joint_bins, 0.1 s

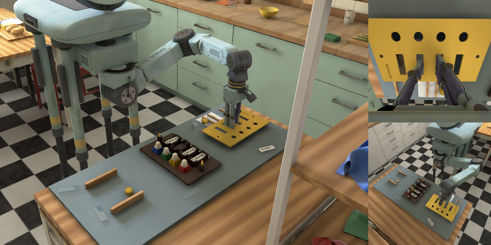R joints -94 109 77 108 68 96 -20, 589 263 50, 0 0 -100, 4 -100 0, 28. Torso joints 568. Base. Camera 1330 -679 770, -62 58 -53, 67 74 1

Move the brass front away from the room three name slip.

128 128 128 128 128 128 128 1 128 128 128 128
